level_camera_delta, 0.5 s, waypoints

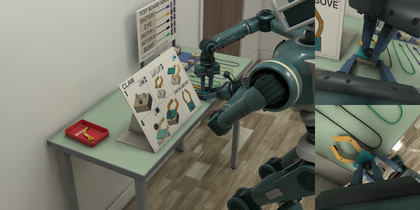R 202 946 1768, 0 100 0, 96 0 29, 25. L 214 974 1762, -80 40 44, 49 1 87, 63. Base. Camera 999, -2 50 86, 100 3 0

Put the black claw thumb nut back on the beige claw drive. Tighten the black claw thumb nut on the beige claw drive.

R499501499500624500475 L500500500500500500490
